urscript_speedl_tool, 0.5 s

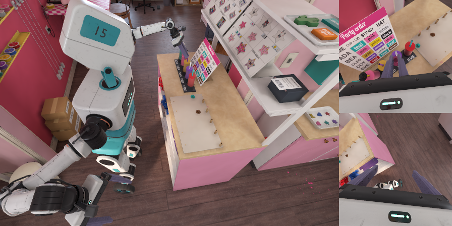R -157 687 121, 44 89 15, -41 34 -85, 128. L 165 773 1148, 54 82 -19, -33 0 -94, 15. Base. Camera 1878, 3 80 60, 100 -4 0

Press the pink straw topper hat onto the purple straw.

speedl(in_tool([0.000, 0.000, 0.000, 0.00, 0.00, 0.00]), a=5) # right
rq_move(0) # right
speedl(in_tool([-0.005, -0.067, 0.006, 0.00, 0.00, 0.00]), a=5) # left
rq_move(233) # left
set_base([0.000, 0.000, 0.000])
